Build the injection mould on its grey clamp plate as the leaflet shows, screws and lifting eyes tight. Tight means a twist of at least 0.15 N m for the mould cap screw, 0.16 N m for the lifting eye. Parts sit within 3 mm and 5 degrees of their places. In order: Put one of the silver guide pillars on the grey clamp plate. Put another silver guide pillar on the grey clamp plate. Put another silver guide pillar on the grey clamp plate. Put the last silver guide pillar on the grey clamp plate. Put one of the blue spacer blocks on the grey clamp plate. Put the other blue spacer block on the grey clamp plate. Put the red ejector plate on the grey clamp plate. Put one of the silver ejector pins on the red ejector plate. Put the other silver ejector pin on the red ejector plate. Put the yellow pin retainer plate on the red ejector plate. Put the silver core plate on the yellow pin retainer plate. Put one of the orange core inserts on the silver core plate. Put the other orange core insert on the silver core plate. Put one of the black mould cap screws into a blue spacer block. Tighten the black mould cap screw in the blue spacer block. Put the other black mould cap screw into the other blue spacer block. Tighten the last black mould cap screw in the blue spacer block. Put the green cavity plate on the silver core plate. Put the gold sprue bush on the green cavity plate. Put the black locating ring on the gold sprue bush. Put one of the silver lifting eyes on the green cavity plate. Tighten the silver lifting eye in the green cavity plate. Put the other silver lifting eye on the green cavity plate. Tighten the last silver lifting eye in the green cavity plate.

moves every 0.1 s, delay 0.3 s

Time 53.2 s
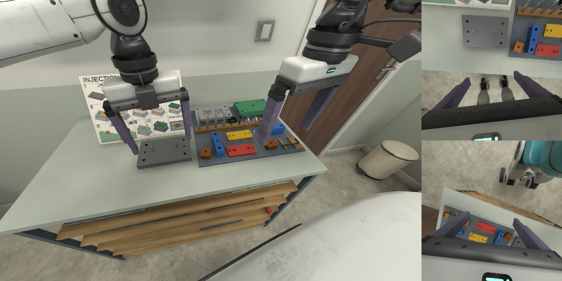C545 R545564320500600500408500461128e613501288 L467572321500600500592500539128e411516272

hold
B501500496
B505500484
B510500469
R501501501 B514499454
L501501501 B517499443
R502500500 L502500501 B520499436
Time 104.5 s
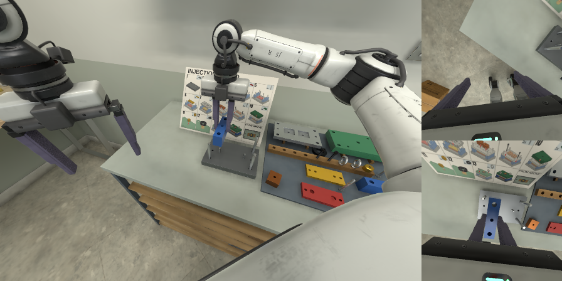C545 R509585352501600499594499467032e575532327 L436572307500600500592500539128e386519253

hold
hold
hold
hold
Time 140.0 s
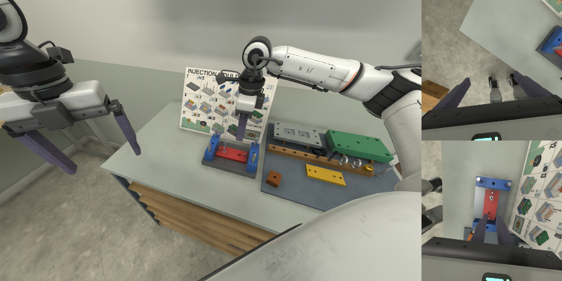C545 R526592350500600500533500595025e597537319 L436572307500600500592500539128e386519253

R552503491
R552503491
R552503491
R552503491
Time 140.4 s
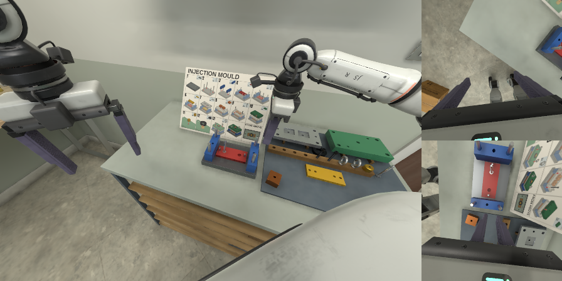C545 R549592345500600500533500595025e614538304 L436572307500600500592500539128e386519253

R552503491
R552503491
R552503491
R552504491e509503467 Le500499500
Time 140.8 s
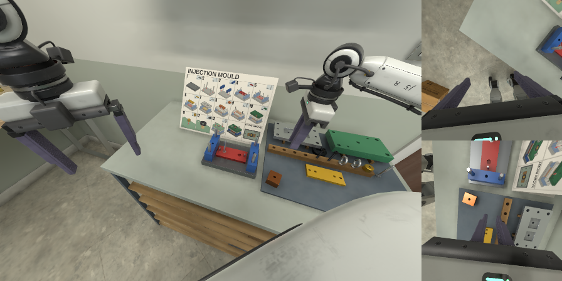C545 R572594341500600500533500595025e626539286 L436572307500600500592500539128e386519253

R552504491e507504470
R551503491e505502473
R552503491500499499500e503501476
R552503491e502501479
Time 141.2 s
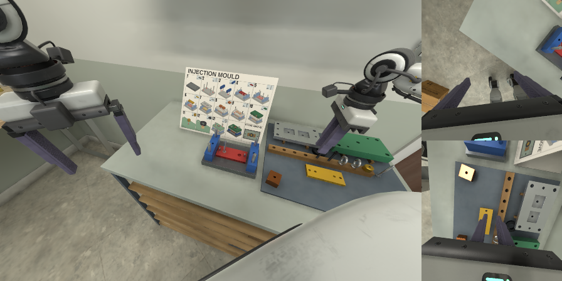C545 R598596336500600500533500595025e631539270 L436572307500600500592500539128e386519253

R552503491e502500483
R552503491e501499487
R552503491e500500491
R551503491e500500494
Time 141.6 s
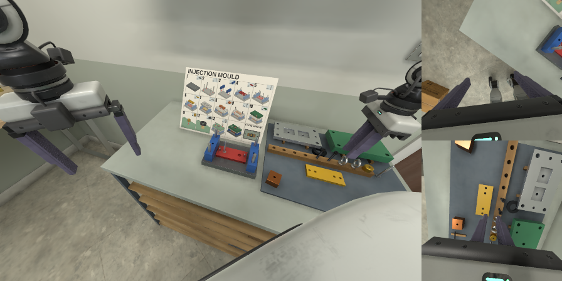C545 R621597332500600500532500595025e633540259 L436572307500600500592500539128e386519253

R547503492e500500498
R542503493
R530502495
R518501498
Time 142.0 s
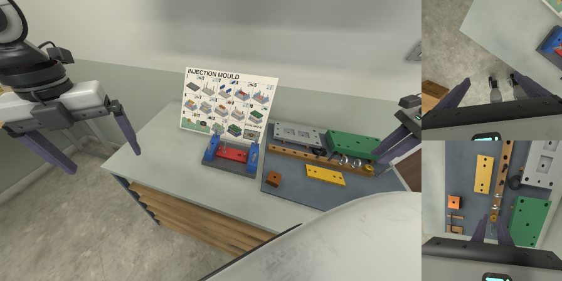C545 R644598328499600500532500595025e633540254 L436572307500600500592500539128e386519253

R508500500
R502500500
hold
hold
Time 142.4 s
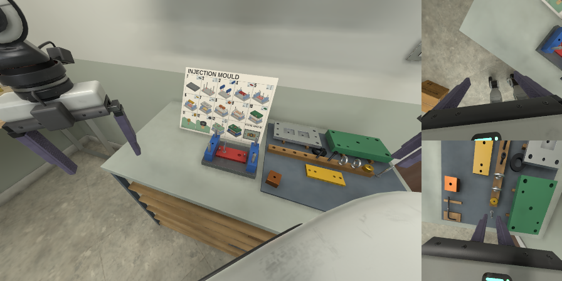C545 R657599325500600500532500595025e633540255 L436572307500600500592500539128e386519253

hold
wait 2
R500506500
R500513500
R500521499
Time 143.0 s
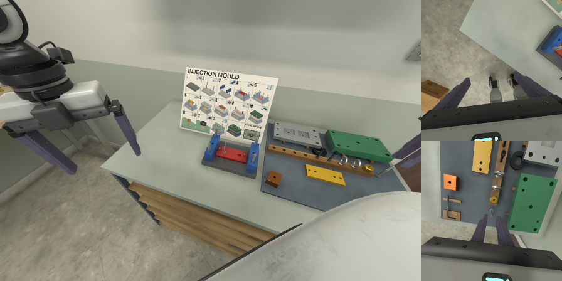C545 R659599325500600500532500595025e633540255 L436572307500600500592500539128e386519253

R500525500
R500521500
R500513500
R500506500e500503501
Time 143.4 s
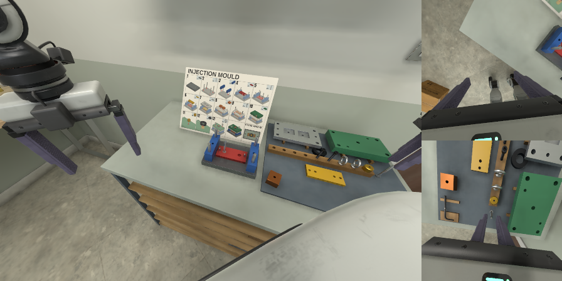C545 R659605325500600500532500595025e633540255 L436572307500600500592500539128e386519253

Re500504501
hold
R500500500500500500474
hold
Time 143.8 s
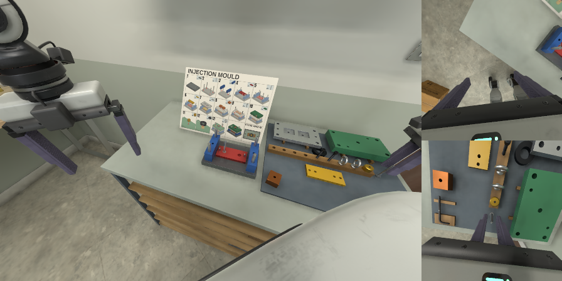C545 R659611325500600500532500595025e633540255 L436572307500600500592500539128e386519253

hold
hold
hold
hold
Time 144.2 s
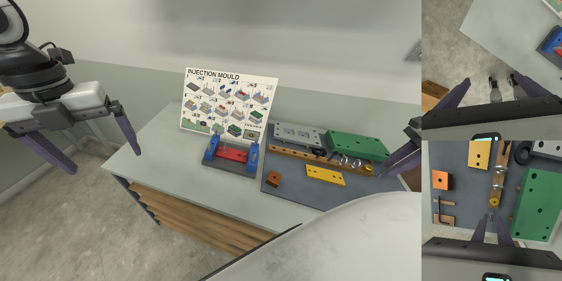C545 R659612325500600500532500595025e633541255 L436572307500600500592500539128e386519253

hold
hold
R500493500
R498485500
R492475501
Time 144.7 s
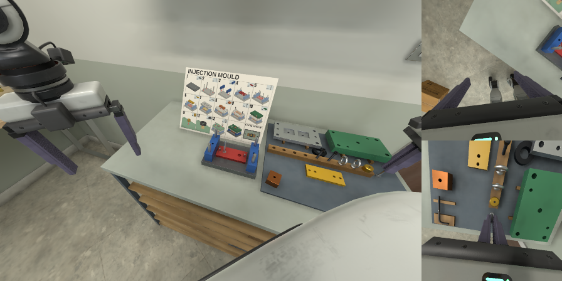C545 R659612325500600500532500595006e633541255 L436572307500600500592500539128e386519253

R484467502
R472467504e500499500
R463473506e500501502
R460482507e501501504
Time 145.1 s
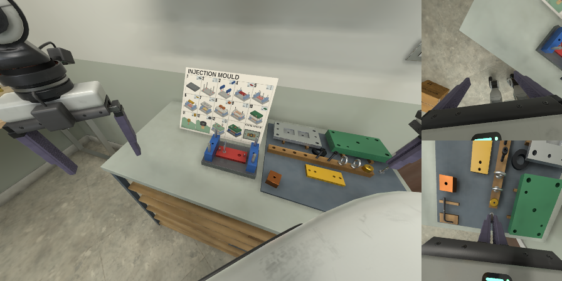C545 R656603326500600500532500595006e633540254 L436572307500600500592500539128e386519253

R460490507
R456496507
R450499508
R447500508
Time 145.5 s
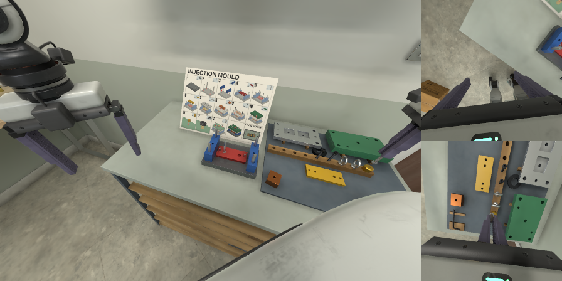C545 R641593328501600500532499595006e633540254 L436572307500600500592500539128e386519253

R447500509e499501518
R447501509e498502522
R447501508e496501525
R447500508
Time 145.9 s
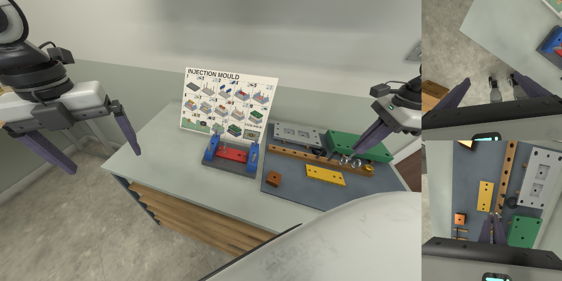C545 R619592332501600500532499595006e633539259 L436572307500600500592500539128e386519253

R447500509
R446500509
R447500509
R447500508
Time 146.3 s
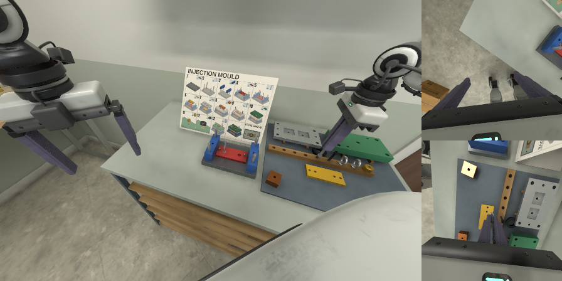C545 R598592335501600500532500595006e631539270 L436572307500600500592500539128e386519253

R447500508
R447500509
R447501509e472499539
R447501509e469497537
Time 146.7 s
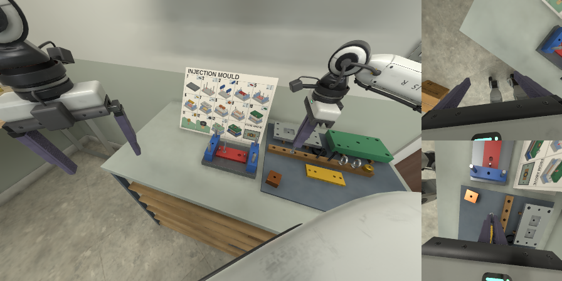C545 R571592340501600500532500595006e625539287 L436572307500600500592500539128e386519253

R448500509e468497535
R451501508e467497531
R456504507e469500526
R466513505
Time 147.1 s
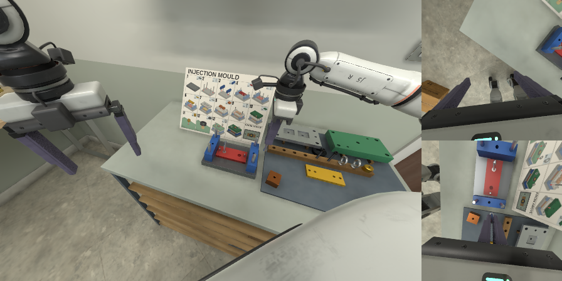C545 R548593344501600500532500595006e613538305 L436572307500600500592500539128e386518253

R477521503
R489521502
R496516501
R500508500
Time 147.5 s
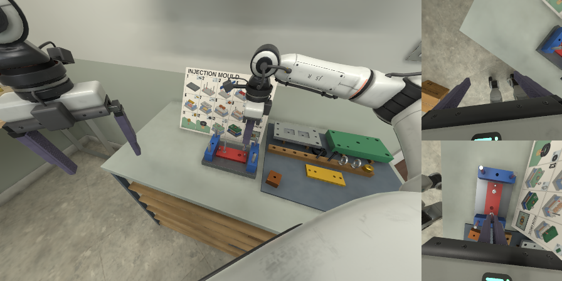C545 R531597346501600500532500595006e599539317 L436572307500600500592500539128e386519253

hold
R500500500
hold
R500500500
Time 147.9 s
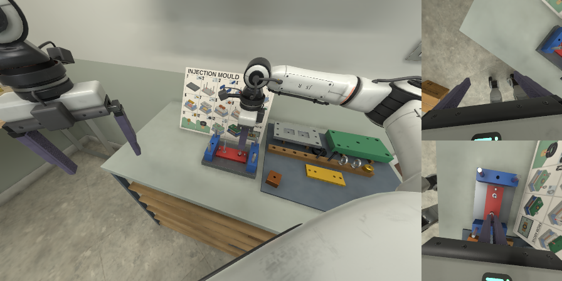C545 R529603347500600500532500595006e597541318 L436572307500600500592500539128e386519253

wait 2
R500503500
R499506500
R499507500
R500506500
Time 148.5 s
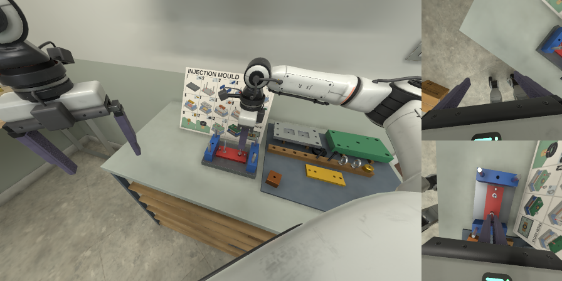C545 R529603347500600500532500595006e598541318 L436572307500600500592500539128e386519253

R500506500
R500505500
hold
hold
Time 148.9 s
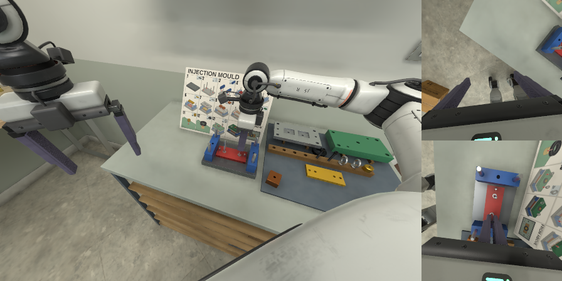C545 R528606347500600500532500595006e597542318 L436572307500600500592500539128e386519253

R500502501500500500513
hold
hold
hold
hold
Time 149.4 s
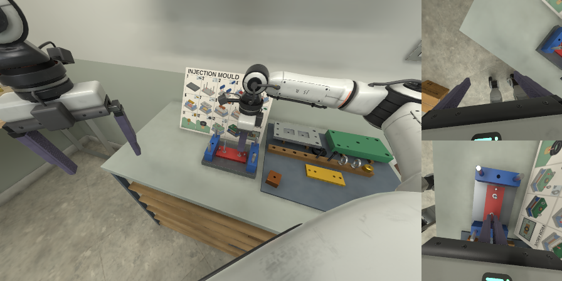C545 R528606347500600500532500595006e597543318 L436572307500600500592500539128e386519253

R500499499
hold
hold
hold
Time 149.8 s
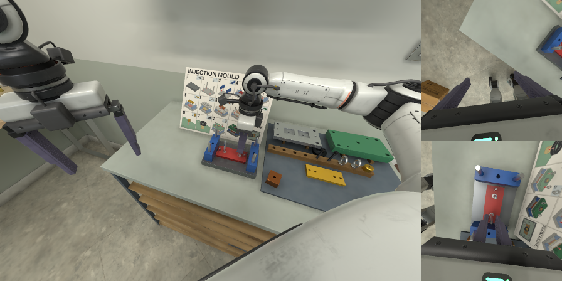C545 R528607347500600500532500595019e597543318 L436572307500600500592500539128e386519253

R500493500
R500485500
R502473500
R505466499500500500540
R517468496500500500540
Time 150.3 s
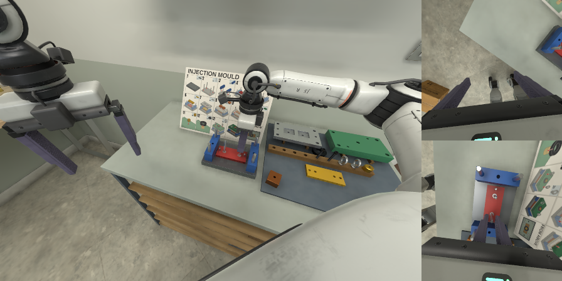C545 R528605347500600500532500595019e597542318 L436572307500600500592500539128e386519253

R530475492500500500540
R541480490500501500540
R549484488499501500540
R552488487499500500530
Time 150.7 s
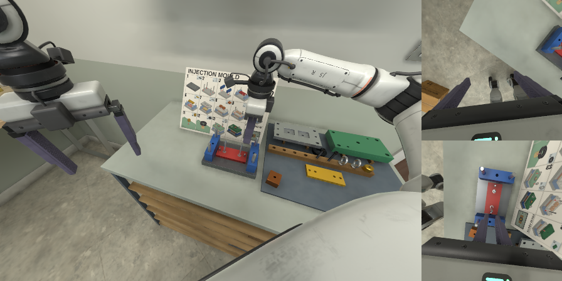C545 R534591346500600501532499595019e600538317 L436572307500600500592500539128e386519253

R553491487
R553495487
R553500487
R553506487499501499500
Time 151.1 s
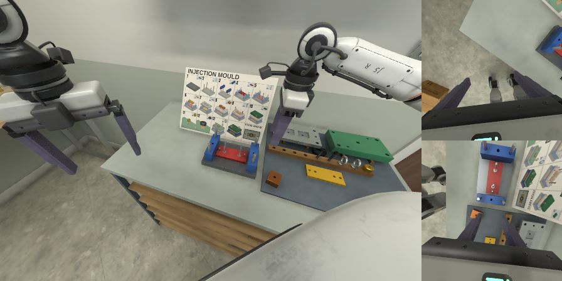C545 R555585340499600501532500595059e615537303 L436572307500600500592500539128e386519253

R551513487
R548522488e516504457
R545529489e512505458 Le500501500
R541534490e509502462
